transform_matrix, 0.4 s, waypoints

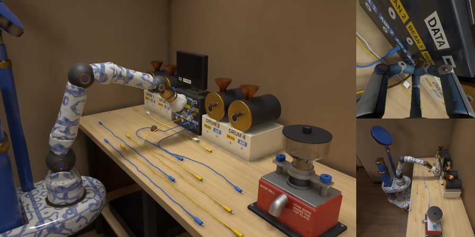R 666 -28 106, 71 4 -70, 36 -88 32, 0, tips 0 -10 133, 4 2 130, -9 6 133. Base. Camera -171 -1165 599, 53 78 -34, 83 -56 -1
matrix: 0.604 0.357 0.712 0.666 0.477 -0.878 0.036 -0.028 0.639 0.317 -0.701 0.106; gripper: 0.000; thumb: 0.000 -0.010 0.133; index: 0.004 0.002 0.130; middle: -0.009 0.006 0.133
base: 0.000 0.000 0.000

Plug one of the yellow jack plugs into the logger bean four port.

matrix: 0.606 0.358 0.711 0.664 0.476 -0.878 0.036 -0.028 0.637 0.317 -0.702 0.105; gripper: 0.020; thumb: 0.000 -0.018 0.132; index: 0.015 0.009 0.132; middle: -0.015 0.009 0.133
